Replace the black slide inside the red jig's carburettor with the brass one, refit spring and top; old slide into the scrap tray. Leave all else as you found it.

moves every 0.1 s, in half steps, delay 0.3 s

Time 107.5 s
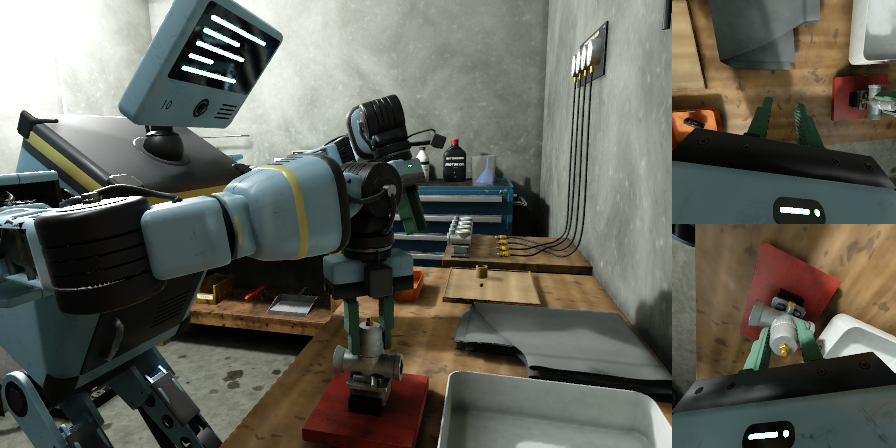C510 R510569397500600500597500526035e446522354 L538541456527595482445500417033e513507540

R500500500500512500500
hold
hold
R500500500500514500500
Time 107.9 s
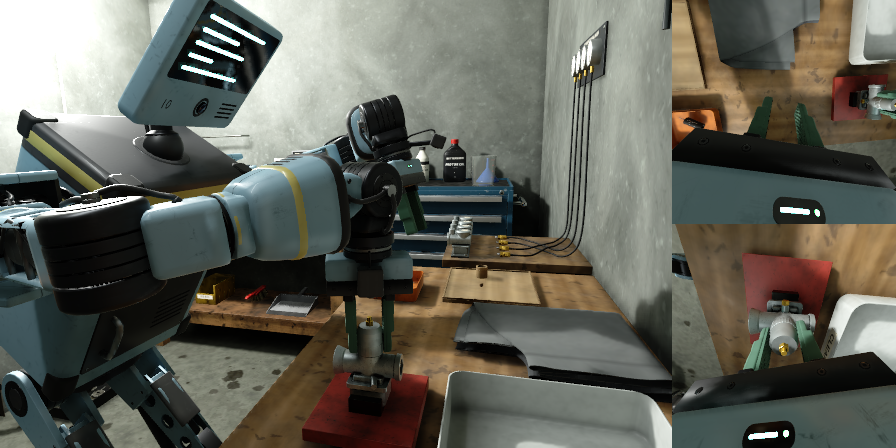C510 R510569396500600500600500499035e446522354 L538541456527595482445500417033e513507540

R500500500500526500500
R500500500500520500500
R500500500500508500500
hold
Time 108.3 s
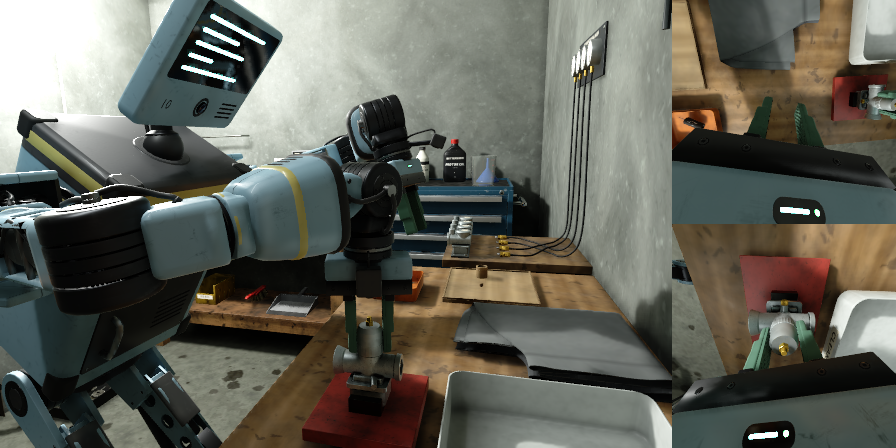C510 R510569396500600500600500492034e446522355 L538541456527595482445500417033e513507540

hold
R500500500500516500500e498492498
R500500500500528500500
R500500500500524500500
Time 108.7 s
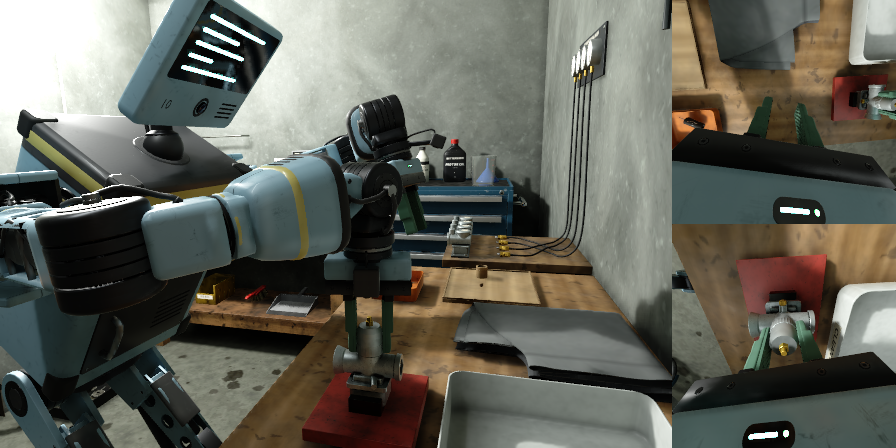C510 R510569396500600500599500487034e446523355 L538541456527595482445500417033e513507540

R500500500
hold
hold
R500500500500502500522
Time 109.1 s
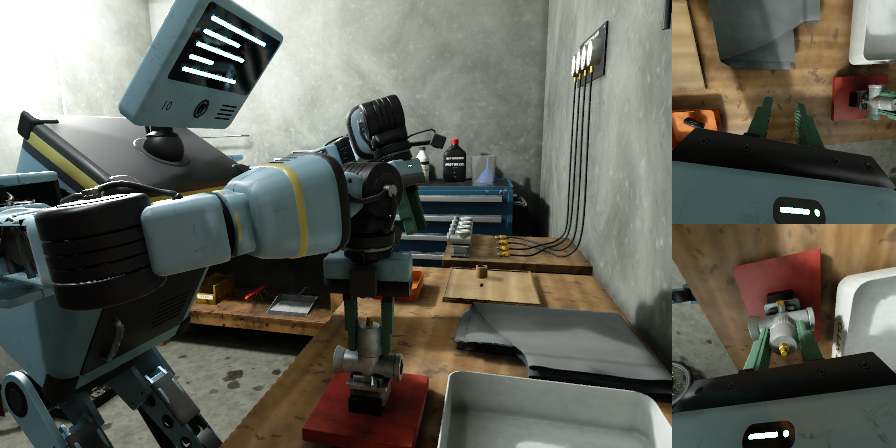C510 R510569396500600500597500474034e446522355 L538541456527595482445500417033e513507540

hold
hold
hold
hold
hold
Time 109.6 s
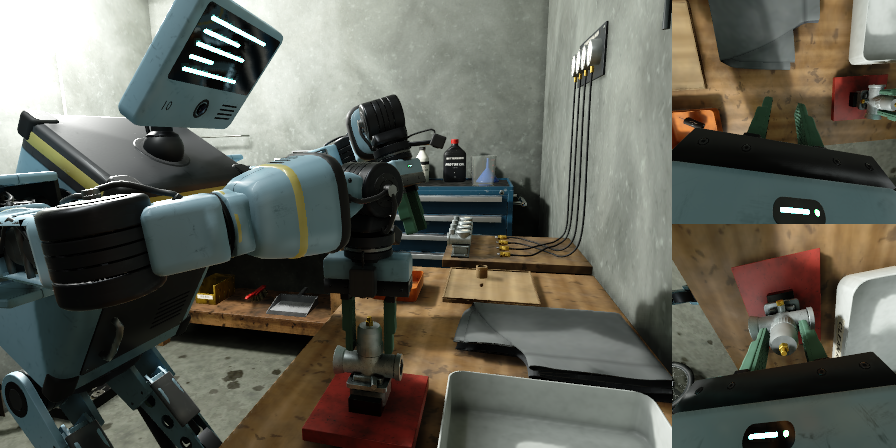C510 R510569396500600500596500474048e446522355 L538541456527595482445500417033e513507540

R500494500
R500486500
R500470500
R500452500
R498440492499500496500
